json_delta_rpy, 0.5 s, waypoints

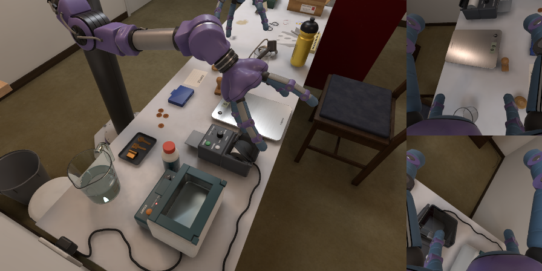R 922 -416 998, 76 -9 -64, -12 -99 0, 195, tips 0 -109 178, 110 0 179, 0 110 179, -112 0 178. L 725 28 1023, 28 -74 -61, -78 -55 30, 195, tips 0 110 179, 110 0 179, 0 -110 179, -110 0 179. Camera 892 -918 1473, -21 60 -77, 94 33 1

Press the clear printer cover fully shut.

{"right": {"position": {"x": -34.2, "y": 4.0, "z": -64.8}, "rotation": {"roll": 0.8, "pitch": 5.0, "yaw": 0.0}, "index": {"index_x": -0.9, "index_y": 0.0, "index_z": -0.2}, "middle": {"middle_x": 0.0, "middle_y": -0.7, "middle_z": 0.2}, "ring": {"ring_x": 1.3, "ring_y": 0.0, "ring_z": 0.9}}, "left": {"position": {"x": 0.1, "y": 0.0, "z": -0.1}}}
